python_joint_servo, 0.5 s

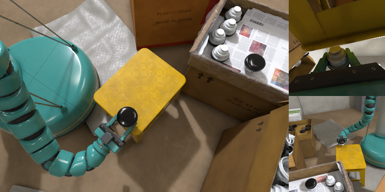R joints 63 0 11 14 -61 37 63, 384 -347 319, 84 49 21, -51 86 0, 55. Torso joints 236. Camera 400 -499 967, 10 32 -94, 96 -29 0
arm.servo_j([1.098, 0.003, 0.193, 0.253, -1.073, 0.641, 1.104])
arm.gripper.move(0.055)
torso.move(0.236)

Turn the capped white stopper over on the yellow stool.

arm.servo_j([1.121, -0.018, 0.213, 0.324, -1.076, 0.608, 0.731])
arm.gripper.move(0.045)
